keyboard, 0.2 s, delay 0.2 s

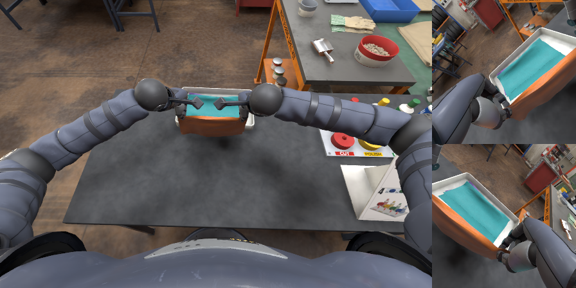R 90 514 401, 0 100 0, -6 0 100, 0, tips 15 39 123, 17 54 125, 6 45 63, -10 43 56, -22 42 51. L -114 514 412, 0 100 0, -18 0 -98, 0, tips 15 -38 123, 17 -53 124, 7 -45 63, -10 -43 56, -22 -42 51. Base. Head 0 60. Camera 1504, 0 87 50, 100 0 0

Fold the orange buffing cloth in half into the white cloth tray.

R> f6 w12 L> f5 w12
